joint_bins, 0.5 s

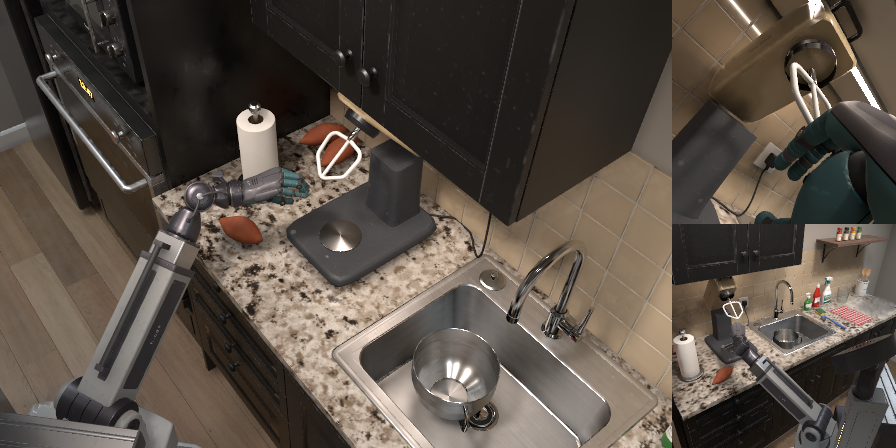R joints 21 123 37 -60 -59 47, 550 -357 1123, 27 -70 -67, 24 -62 75, 38, tips 15 21 122, 21 74 123, 4 74 123, -13 74 119, -28 77 107. Torso joints 393. Camera -648 -612 2321, 68 9 -73, 14 -99 0

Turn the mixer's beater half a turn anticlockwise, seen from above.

112 127 141 96 110 147 106 128 128 128 128 128 128 128 128 128 128 128 128 128 128 128 128
